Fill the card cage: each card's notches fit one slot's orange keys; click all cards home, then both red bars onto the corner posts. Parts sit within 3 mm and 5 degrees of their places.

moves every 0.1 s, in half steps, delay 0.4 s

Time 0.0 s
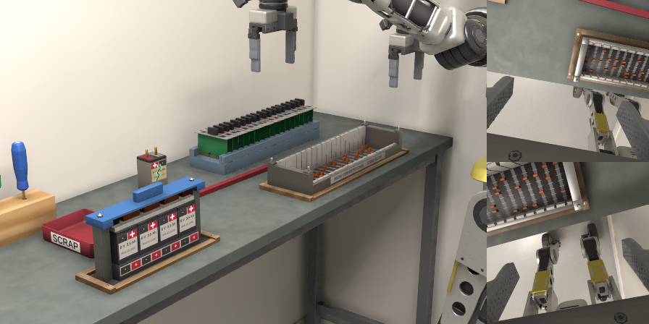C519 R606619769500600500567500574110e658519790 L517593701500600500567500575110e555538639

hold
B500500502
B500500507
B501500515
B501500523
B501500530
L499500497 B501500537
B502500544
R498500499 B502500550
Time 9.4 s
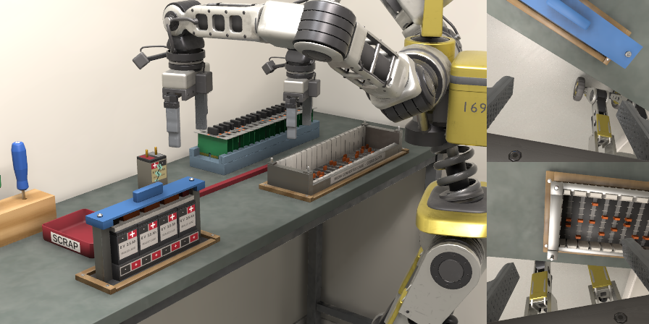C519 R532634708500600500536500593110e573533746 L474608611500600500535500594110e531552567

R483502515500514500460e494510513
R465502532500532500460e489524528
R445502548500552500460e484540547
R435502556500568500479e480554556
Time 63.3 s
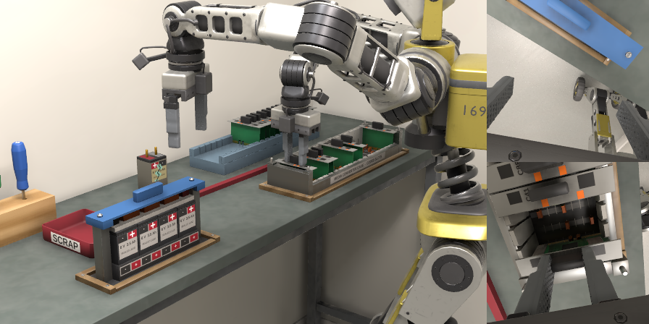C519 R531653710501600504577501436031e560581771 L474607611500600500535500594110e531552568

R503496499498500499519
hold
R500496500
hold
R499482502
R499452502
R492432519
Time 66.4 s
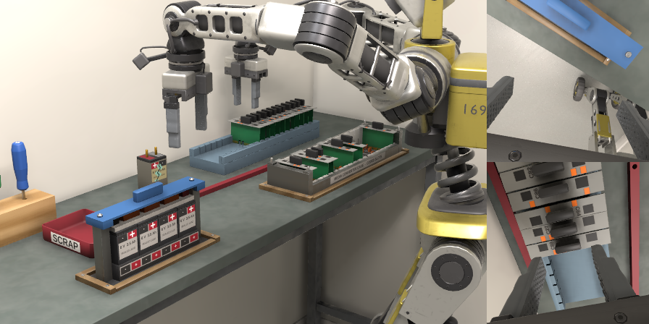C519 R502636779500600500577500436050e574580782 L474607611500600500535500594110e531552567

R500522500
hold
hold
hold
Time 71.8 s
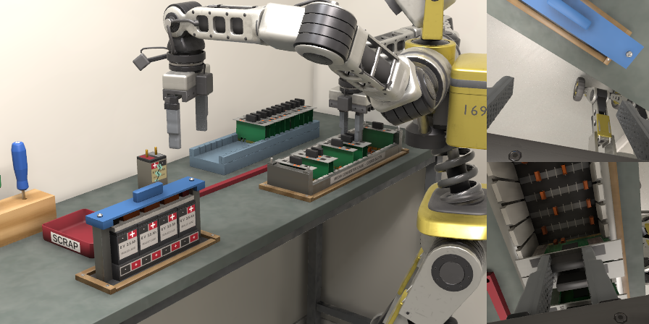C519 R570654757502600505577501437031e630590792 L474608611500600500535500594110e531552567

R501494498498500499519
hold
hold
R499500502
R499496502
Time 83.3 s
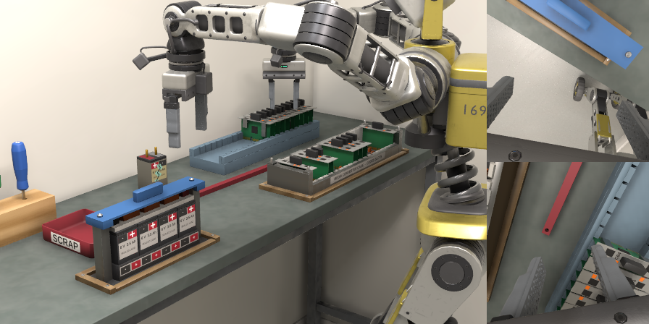C519 R526637774500600499401500514050e597581792 L474608611500600500535500594110e531552567

R453498532
R466498523
R481500514
R494500506502500501500
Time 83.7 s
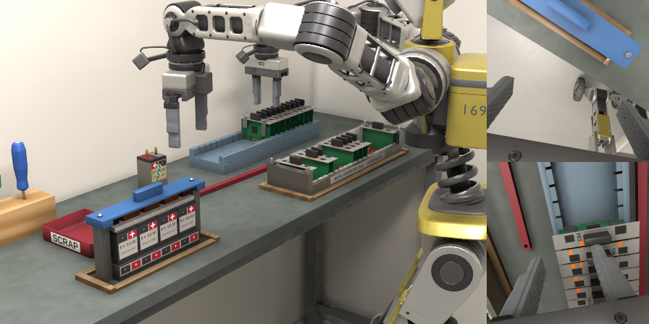C519 R514636782501600500422500563050e587581789 L474608611500600500535500594110e531552567

hold
R500500500
hold
R500510500
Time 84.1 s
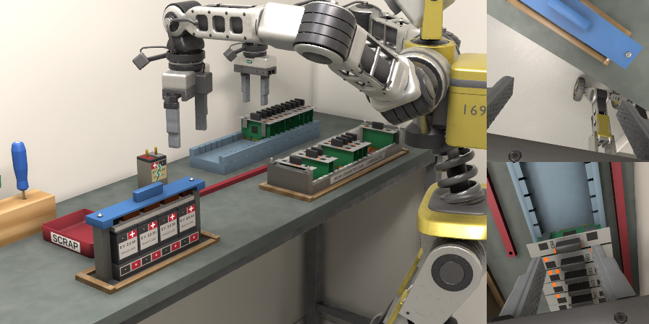C519 R508636787500600500423501564050e580581786 L474607611500600500535500594110e531552567

R502528501
R502540501
R500544500
R500538500
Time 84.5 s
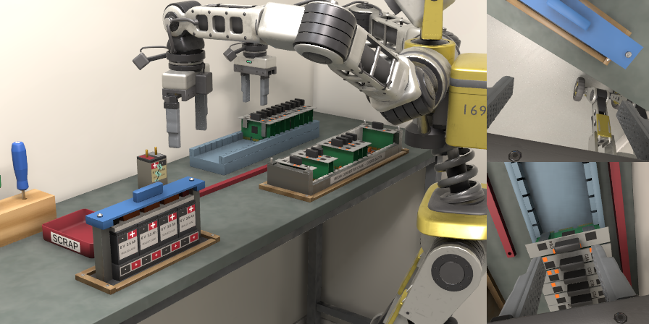C519 R508636787500600500423500564050e580581786 L474607611500600500535500594110e531552567

R500526500e500504500
R500514500500500500460
R500504500500498500460
R500502500500500500460
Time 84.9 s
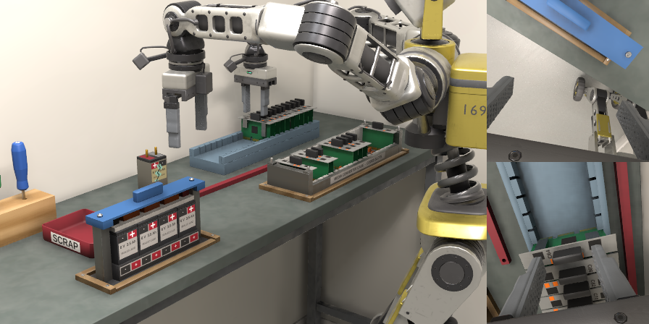C519 R508645787500600500423500564050e580584786 L474607611500600500535500594110e531552568

R500500500500500500490
R500486500500500500490
R503458499500500500490
R511428490
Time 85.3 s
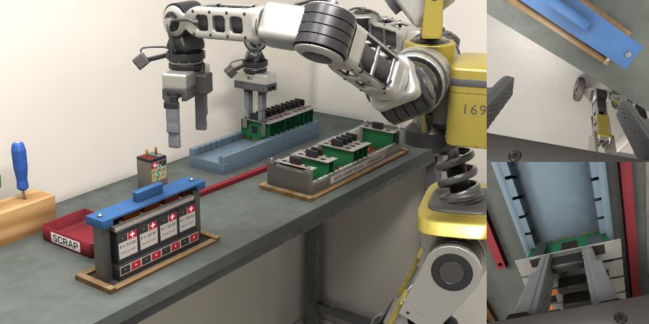C519 R508647787500600500423500563031e580585786 L474607611500600500535500594110e531552567

R526410479
R542412468500492500500
R557428463500480500500
R565450466501460498500
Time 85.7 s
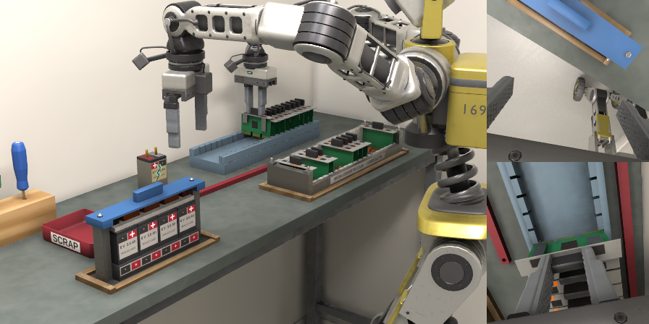C519 R509641786500600500423500564031e580584786 L474608611500600500535500594110e531552567

R564470475499436497500
R560486484499420497500
R558498492498414499500e552504512
R553502496500414500500
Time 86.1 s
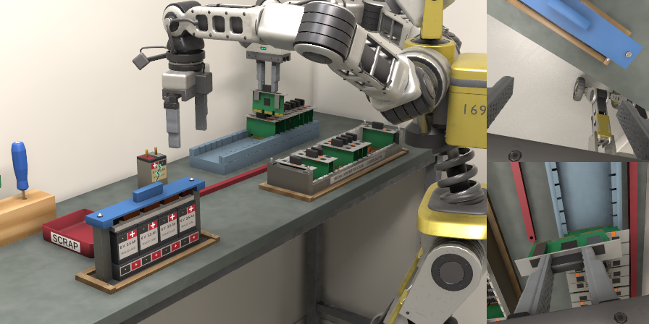C519 R519625780499600501417499555031e588577789 L474608611500600500535500594110e531552567

R552504498500414500500
R549504498501414498500
R549504498500414500500
R549504498500414500500
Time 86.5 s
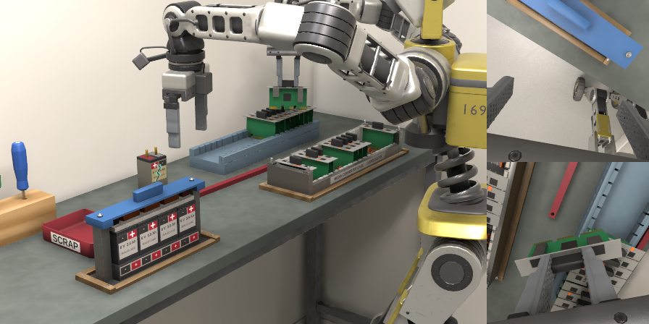C519 R531622777500600500400500501031e600577792 L474608611500600500535500594110e531552567

R547504497500414500500
R546504499500414500500
R546504499500414500500
R549504498500414500500
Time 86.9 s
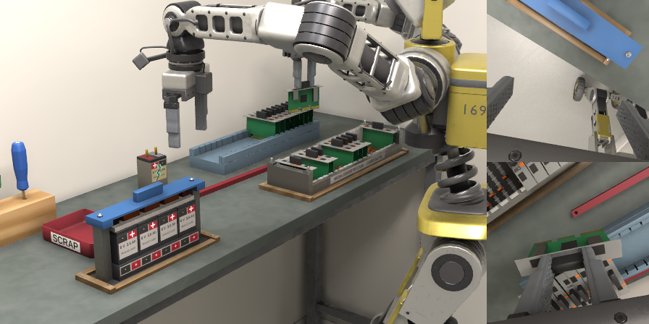C519 R542623776499600501419500441031e610580794 L474607611500600500535500594110e531552567

R550504497500414500500
R550502497500414500500
R552504498500412500500
R554504497500412500500
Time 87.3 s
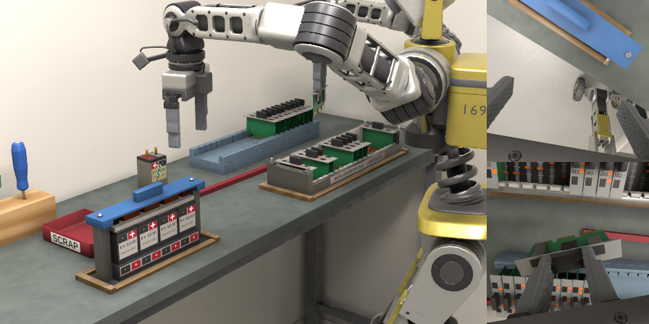C519 R552624776498600500470500405031e620584794 L474607611500600500535500594110e531552567

R559504498500414500500
R566506498500424500500
R574508496500440500500e571532472 Le499500502
R572516496500460500500
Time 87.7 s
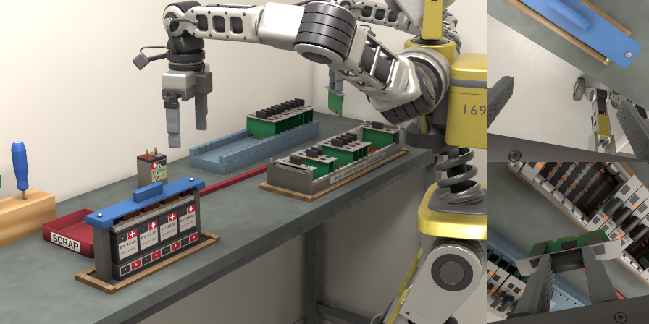C519 R563625775498600499533500405031e631587792 L474607611500600500535500594110e531552567

R559528498
R542534498499496497500
R520530499
R506520499
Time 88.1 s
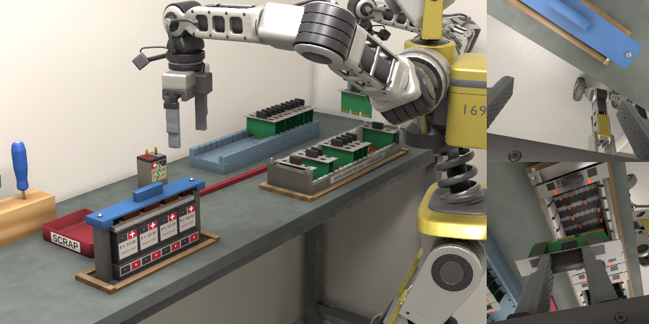C519 R578626775498600499574501433031e645591787 L474608611500600500535500594110e531552568

R500508500500500500500
hold
hold
R499516502499500502500
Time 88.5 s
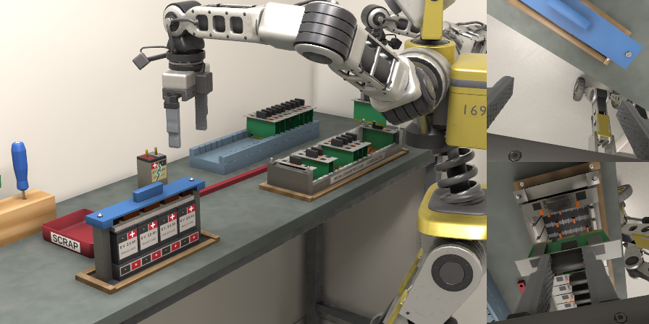C519 R585633774499600498577500436031e655596781 L474607611500600500535500594110e531552568

R501534503498500503500
R502536501498500503500
R500530500
R497528501
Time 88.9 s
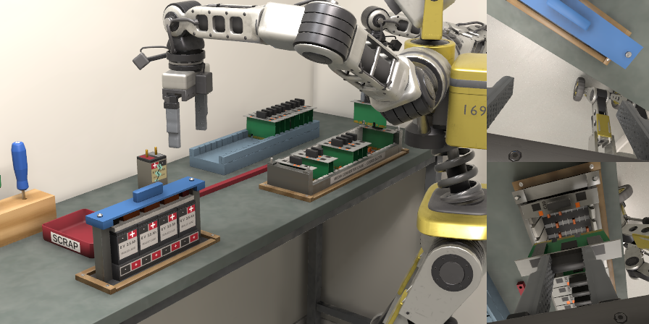C519 R585633774498600498577500436031e655596781 L474607611500600500535500594110e531552568

R498532503
R498536503e504506498
R499538502
R500536500
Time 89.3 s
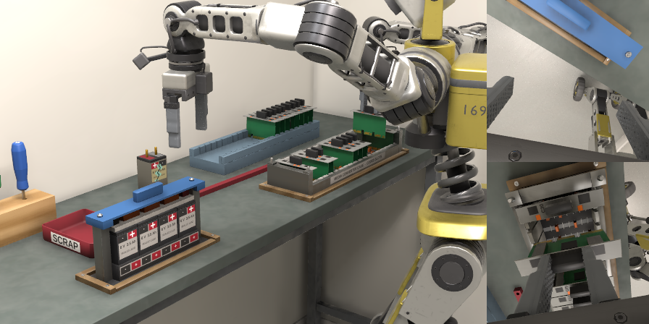C519 R585641775497600497577500436031e658596779 L474607611500600500535500594110e531552568

R500534500
R500532500
R500528500
R500526500
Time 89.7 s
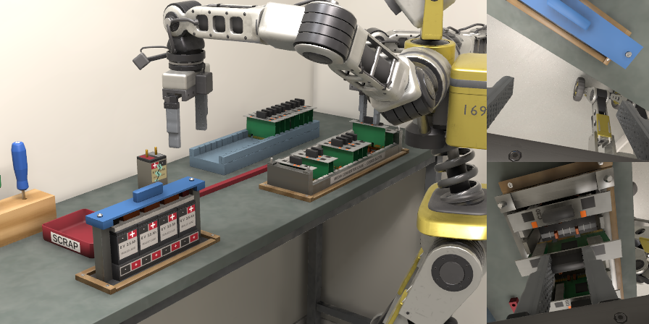C519 R585648775497600497577500436031e658596779 L474607611500600500535500594110e531552568

R500530500
R502532501
hold
R502522501
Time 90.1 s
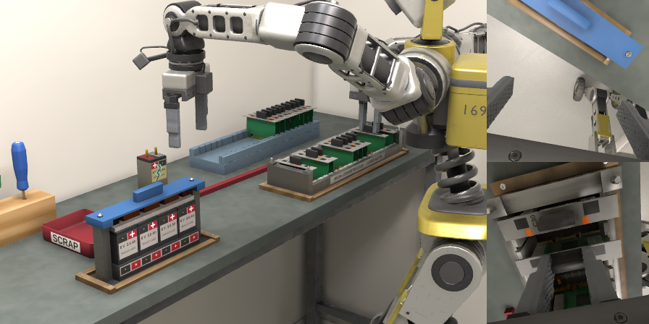C519 R585653775497600497577501436031e658596779 L474607611500600500535500594110e531552568

R502512501
R500504500
R500496500
hold
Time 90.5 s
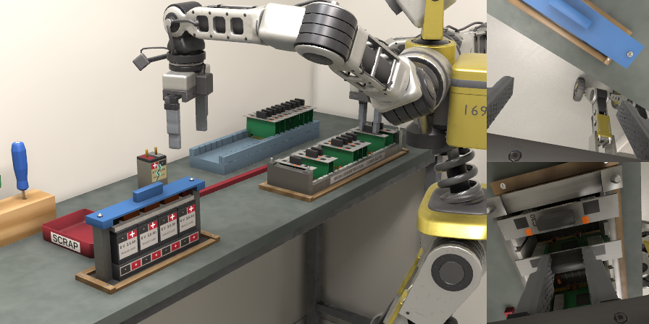C519 R585654775497600498577501436031e658595779 L474608610500600500535500594110e531552567

hold
hold
hold
R500496500498500499519
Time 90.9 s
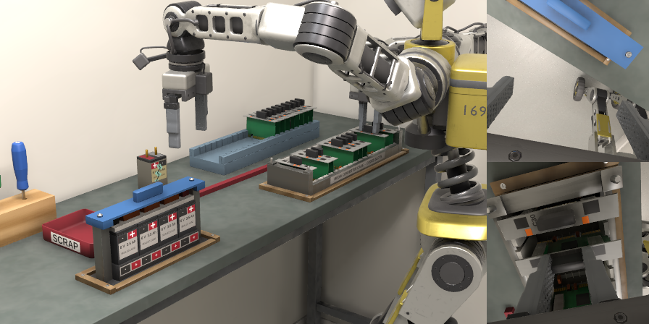C519 R585654775497600498577501436031e658595779 L474608611500600500535500594110e531552568

hold
hold
hold
R499484502
R499454502e497510501
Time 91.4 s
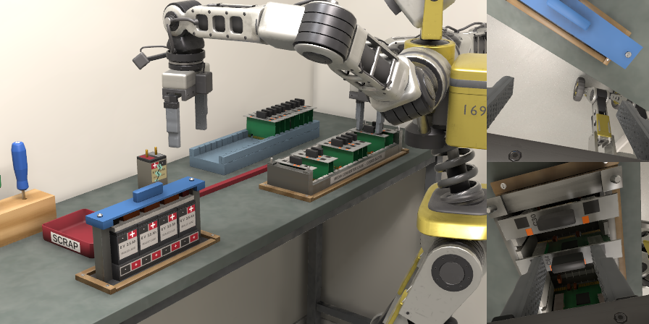C519 R585653775497600497577501436050e658595779 L474607611500600500535500594110e531552568

R482432505
R456428509
R427444517501500498500
R408472521
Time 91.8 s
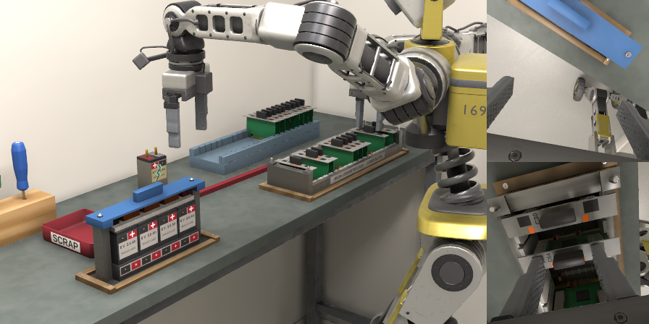C519 R584650775497600497577500436050e658595779 L474607611500600500535500594110e531552568

R397492523501500498500
R394500527
R394500527503500499500
R395500525503500499500e393470514
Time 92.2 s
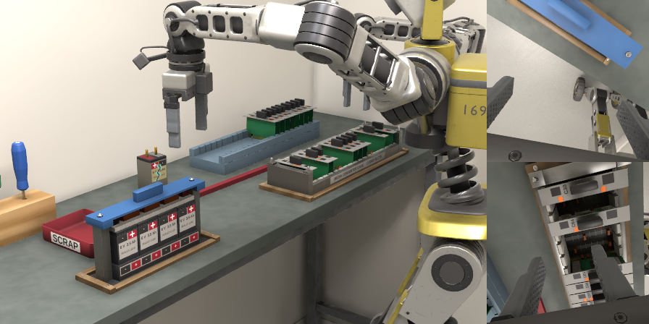C519 R573637778498600497577500437050e648593785 L474607611500600500535500594110e531552568

R395500525503500499500
R394498527503500499500
R397500526503500499500
R400500526
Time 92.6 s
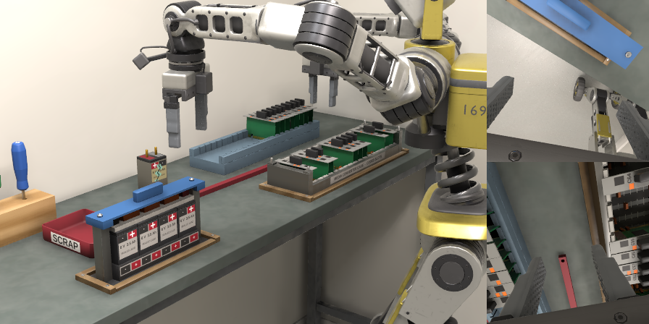C519 R551637783499600498577499436050e626587793 L474607611500600500535500594110e531552568

R411500523
R428502520
R447500516
R465500510
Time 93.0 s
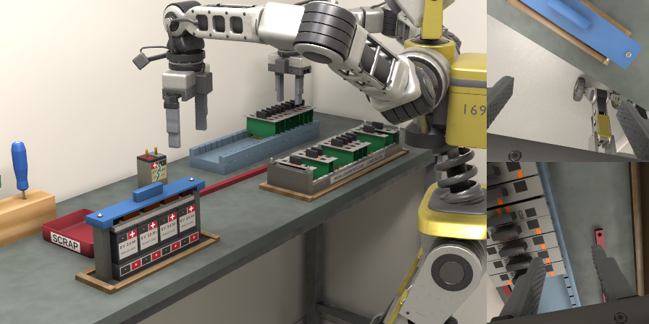C519 R529636788501600499577499436050e603582793 L474607611500600500535500594110e531552567

R480500506
hold
hold
hold
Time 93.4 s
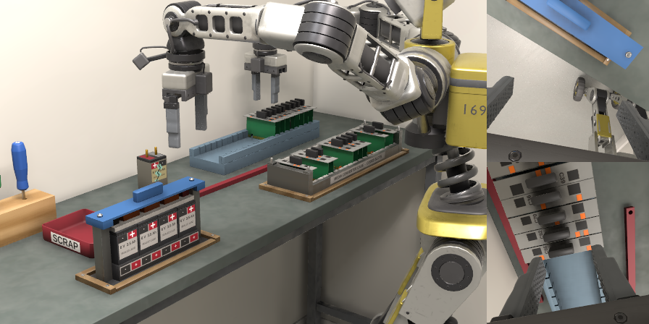C519 R515636791500600499577499436050e587581789 L474607611500600500535500594110e531552567

R497518501
R496536499
R498546499e496510499
R500542500
R500530500
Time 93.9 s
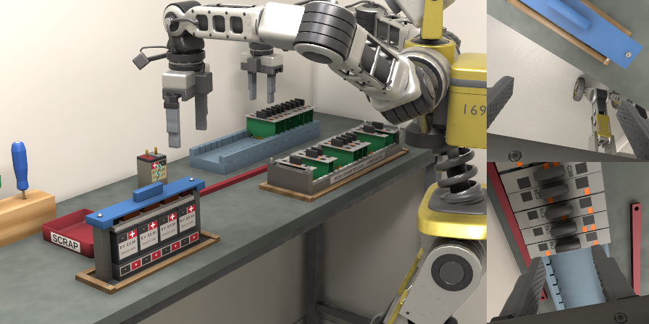C519 R513636792500600500577500436050e585581788 L474607611500600500535500594110e531552567

R500520500
R500512500
R500504500
hold
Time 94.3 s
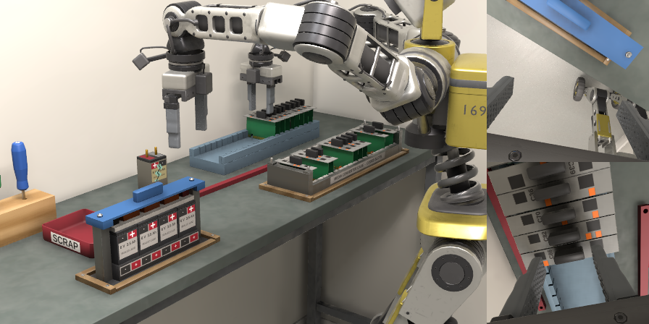C519 R512644792500600500577500436050e584584788 L474608611500600500535500594110e531552568

R500498500502500501460
R500500500500500500460
R500500500500500500462
hold
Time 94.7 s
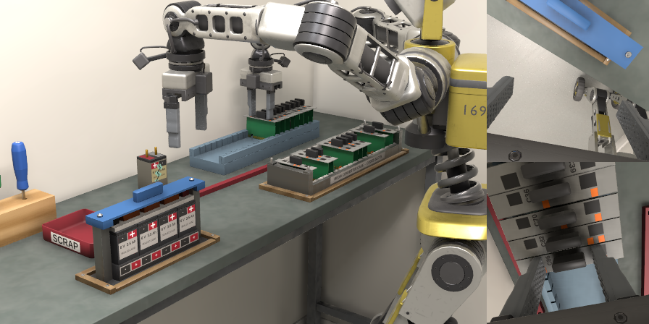C519 R512647792500600500577500436050e584585788 L474607611500600500535500594110e531552568

R500496500
R500472500
R505444496
R520422484
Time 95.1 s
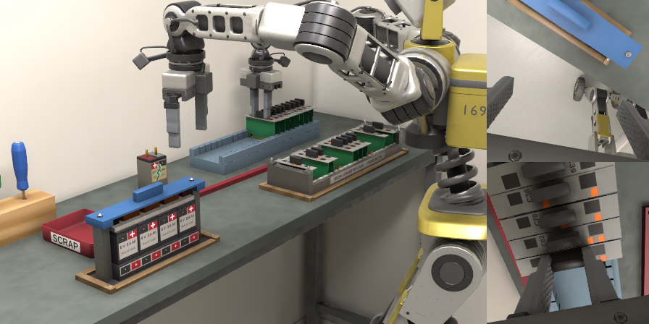C519 R512647792500600500577500436031e584585788 L474607611500600500535500594110e531552568

R538414470
R559426457
R574448448501500498500
R589472448502500497500
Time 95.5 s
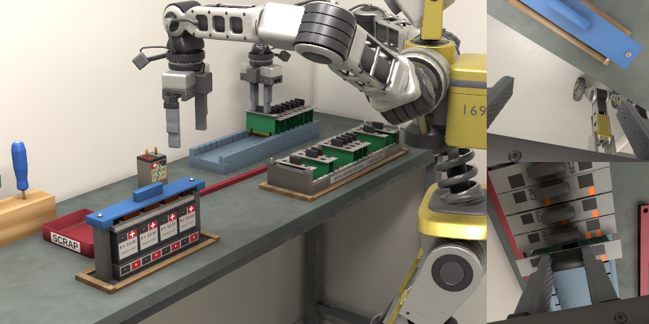C519 R513641791500600500577500436031e585583788 L474607611500600500535500594110e531552568

R598490452
R602502457501500496500e579508511
R604506458502500494500e579508506
R605506456
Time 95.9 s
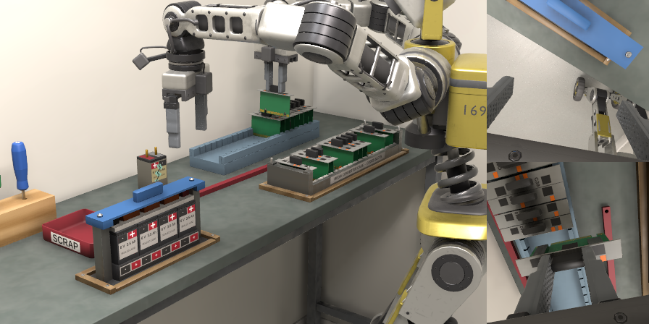C519 R524626783499600501577501436031e596578791 L474607611500600500535500594110e531552568

R602508457502500497500
R598508459
R593510460
R576520468499500497500
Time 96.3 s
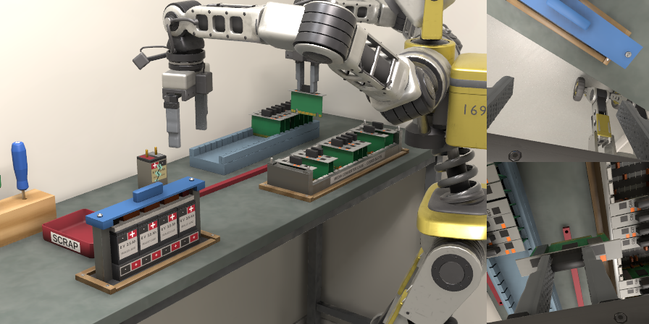C519 R545625774502600503577501437031e613579793 L474607611500600500535500594110e531552568

R556528477
R532530487
R514524493
R504514498
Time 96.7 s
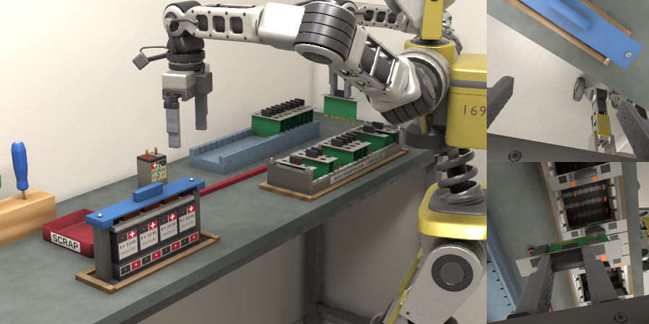C519 R566627765502600504577501437031e629585792 L474607611500600500535500594110e531552568

hold
hold
hold
R500518500502500501500
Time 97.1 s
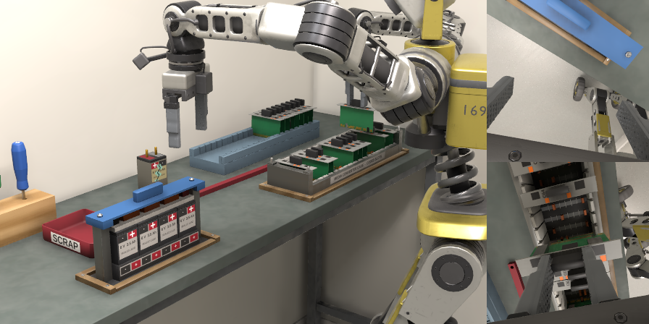C519 R574632762503600504577500437031e636589791 L474607611500600500535500594110e531552568

R500534500
R500534500501500503500
R499528502
R497530501
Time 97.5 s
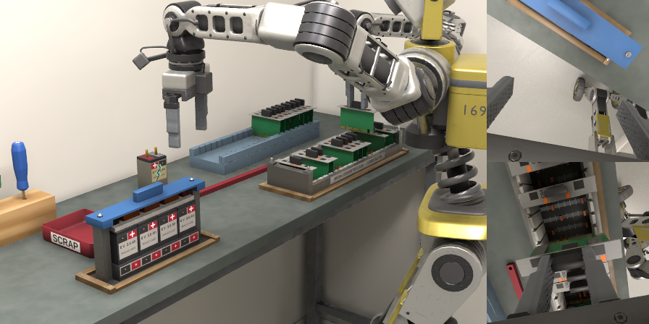C519 R574633761503600504577500437031e636589791 L474607611500600500535500594110e531552568

R496532502
R496534502502500501500
R499536502
R500538500500500500500
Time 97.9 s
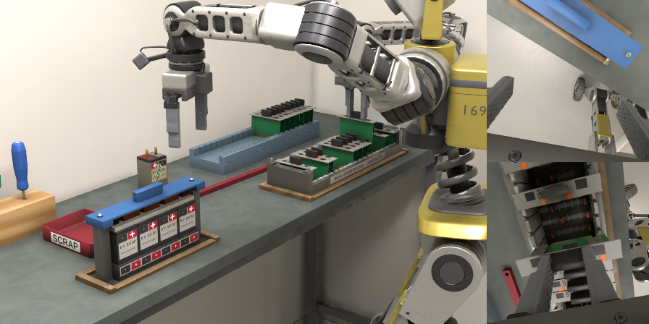C519 R574641762502600505577502437031e638590790 L474607611500600500535500594110e531552568

R500536500
R500530500
R501528498
R500526500
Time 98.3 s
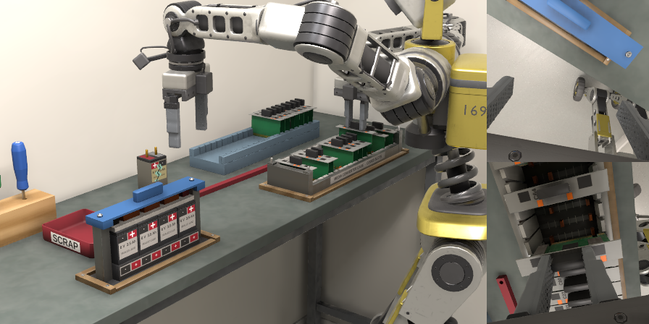C519 R574648762502600506577502437031e638590790 L474607611500600500535500594110e531552568

R502530501
R502532501
hold
R502522501
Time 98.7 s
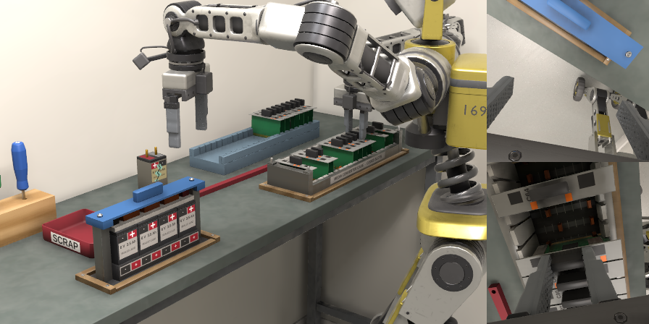C519 R574653762502600506577502437031e637591790 L474607611500600500535500594110e531552568

R502512501
R500504500
R500496500
hold
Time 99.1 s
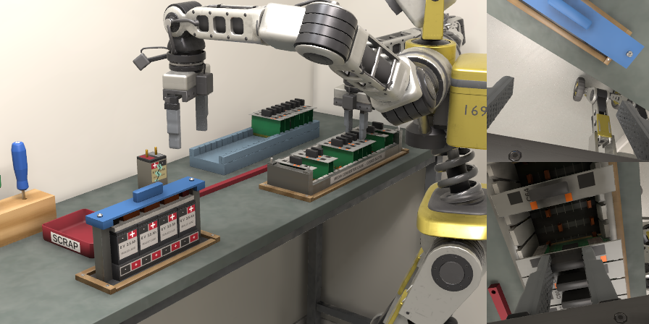C519 R574654762502600506577502437031e637591791 L474608611500600500535500594110e531552568

hold
hold
hold
R500496500500500500519
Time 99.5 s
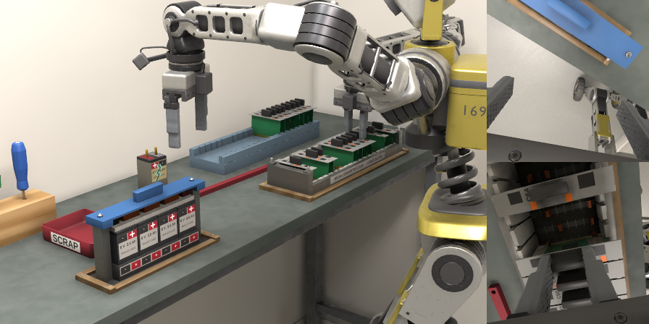C519 R574654762502600505577502437031e637591790 L474608611500600500535500594110e531552568

hold
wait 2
R500482500
R499450502
R482430512
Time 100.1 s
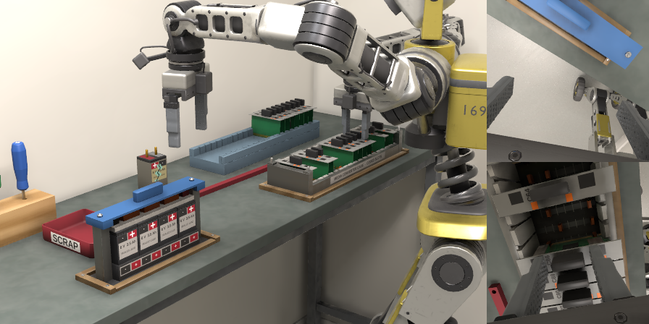C519 R574653762502600506577502437050e637591790 L474607611500600500535500594110e531552568

R454430527497500501500
R428448541
R413474553497500501500e432474513
R405492558497500501500e424472510
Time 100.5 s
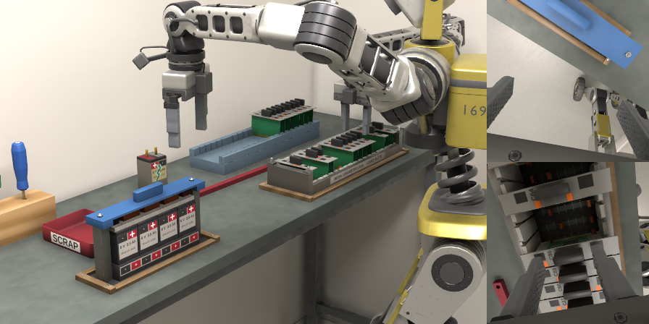C519 R574648762502600505577502437050e637590790 L474607611500600500535500594110e531552568

R402498558e424474508
R402500558498500503500e422478502
R402500558498500503500e420482498
R404500559
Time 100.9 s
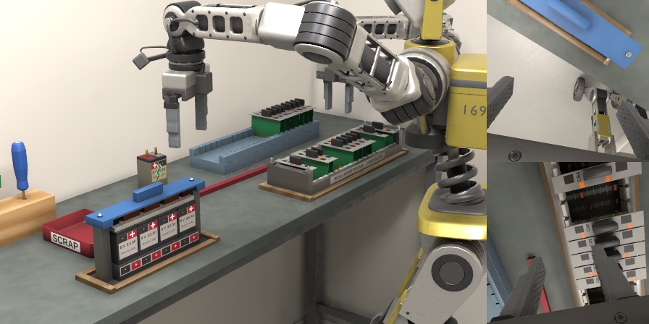C519 R560637770502600503577501437050e627586793 L474607611500600500535500594110e531552568

R405502558499500502500
R416502553499500502500
R431500544
R448500533
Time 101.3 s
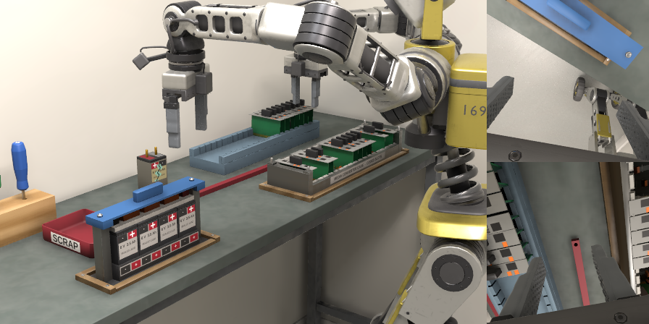C519 R539636782501600501577500436050e610581794 L474607611500600500535500594110e531552568

R463502524
R480504513
R493502507
hold
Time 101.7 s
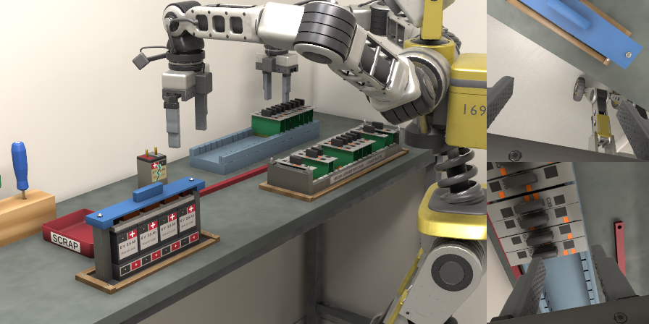C519 R522636793501600500577499436050e593580791 L474607611500600500535500594110e531552568

R500500500
hold
R498510499
R498526499
